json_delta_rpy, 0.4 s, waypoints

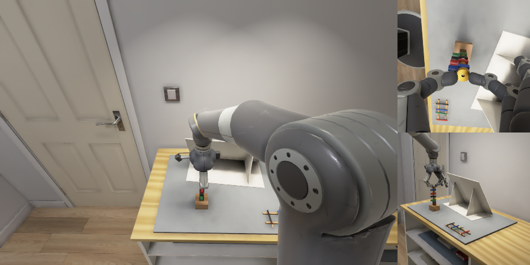R 479 227 998, 1 0 -100, 97 23 1, 17, tips 0 -22 158, 30 99 174, 0 18 160, -30 97 175. Base. Camera 26 170 1574, 80 12 -59, 15 -99 0

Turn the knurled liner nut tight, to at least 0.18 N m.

{"arm": {"position": {"x": -0.6, "y": -1.7, "z": -1.2}, "rotation": {"roll": 0.0, "pitch": 0.0, "yaw": -44.9}, "grip": 0.02, "thumb": {"thumb_x": 0.0, "thumb_y": 12.3, "thumb_z": -6.5}, "index": {"index_x": 0.0, "index_y": -2.8, "index_z": 1.8}, "middle": {"middle_x": 0.0, "middle_y": -19.3, "middle_z": -10.5}, "ring": {"ring_x": 0.0, "ring_y": -2.7, "ring_z": 1.2}}}
